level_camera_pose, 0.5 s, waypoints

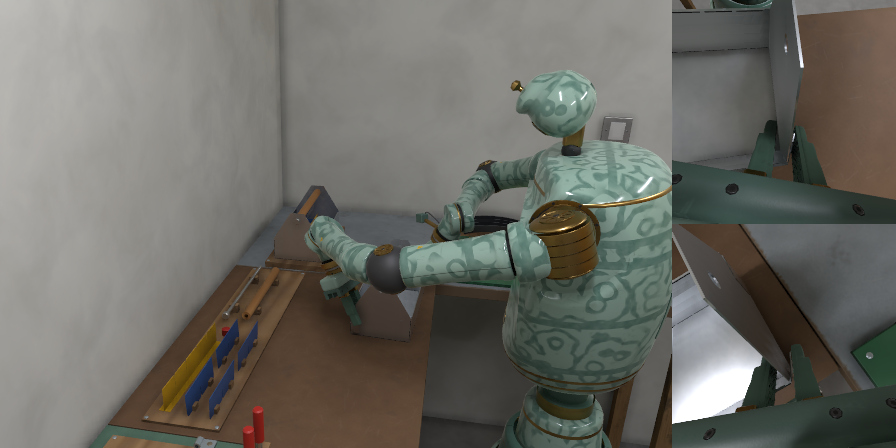R 228 742 1522, -40 88 26, 54 0 84, 17. L 61 743 1291, 39 88 -25, -54 0 -84, 18. Base. Camera 786, 0 37 93, 100 -1 0
R557686631460588526554500584017 L515686573539588475446500416018 B500500500

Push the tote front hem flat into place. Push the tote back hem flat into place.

R556686630455588513528500596000 L516686573545588487472500404000
